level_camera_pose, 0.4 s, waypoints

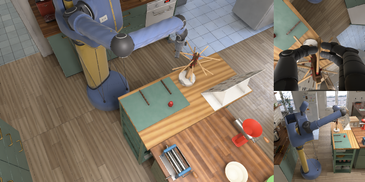R 346 1199 1054, 12 96 24, 22 -26 94, 6, tips 0 -16 159, 15 13 161, -15 13 161. Base. Camera 2419, 2 86 50, 100 -3 0
R587800513512596524522474594006t500500500i500500500m500500500 B500500500

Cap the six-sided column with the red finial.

R587800513512596524522474594018t500495500i500507500m500507499
